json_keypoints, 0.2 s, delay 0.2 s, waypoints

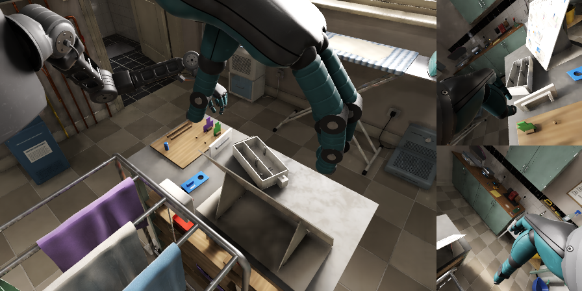R 658 -44 663, 0 0 -100, 100 0 0, 96, tips 15 -12 123, 21 106 124, 4 106 125, -13 107 122. L 340 615 160, 11 -4 -99, -98 18 -11, 8, tips 15 -30 124, 15 -63 125, 6 -44 75, -10 -40 66. Base. Camera 697 -222 806, -29 67 -68, 93 37 -3
{"right": {"points": [657.6, -43.6, 783.1, 599.6, -43.5, 663.1, 715.6, -43.5, 663.1], "thumb": [14.9, -11.9, 123.1], "index": [21.1, 105.6, 124.2], "middle": [3.9, 106.2, 125.3], "ring": [-12.5, 106.7, 121.6]}, "left": {"points": [327.5, 618.8, 279.1, 326.7, 617.1, 158.3, 354.2, 612.0, 161.5], "thumb": [15.0, -30.0, 124.4], "index": [15.2, -62.6, 125.3], "middle": [6.1, -43.8, 74.6], "ring": [-9.8, -40.5, 65.8]}, "base": [0.0, 0.0, 0.000]}

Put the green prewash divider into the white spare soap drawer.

{"right": {"points": [657.6, -43.6, 783.6, 599.5, -43.6, 663.6, 715.5, -43.5, 663.5]}, "left": {"points": [315.2, 641.9, 235.0, 315.3, 640.8, 114.2, 342.7, 635.2, 117.6], "thumb": [15.2, -30.6, 124.0], "index": [14.9, -63.4, 125.4], "middle": [6.0, -43.6, 75.1], "ring": [-9.8, -40.4, 66.6]}, "base": [-0.2, 0.2, -0.001]}
